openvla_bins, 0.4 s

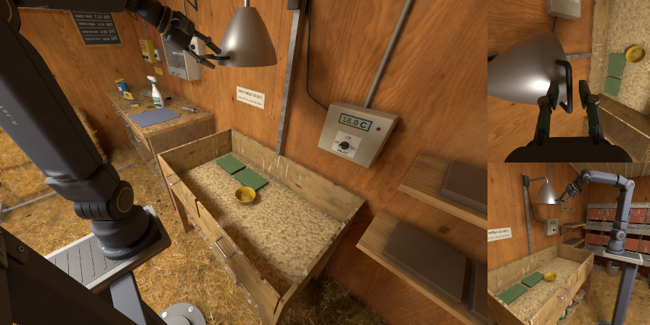R -97 -329 544, 70 20 69, -43 88 18, 36. Camera 814, 0 -81 -59

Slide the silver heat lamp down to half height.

128 128 128 129 128 128 0
